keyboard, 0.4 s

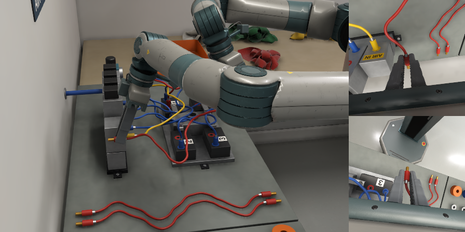R 197 553 1066, 42 91 -7, 30 -20 -93, 13. L -143 596 969, -34 94 -5, 14 0 -99, 13. Base. Camera 1583, 0 48 88, 100 0 0

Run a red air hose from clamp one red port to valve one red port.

R> a18 r15 w82 k6 q4 j15 x13 L> d39 r50 w74 x13
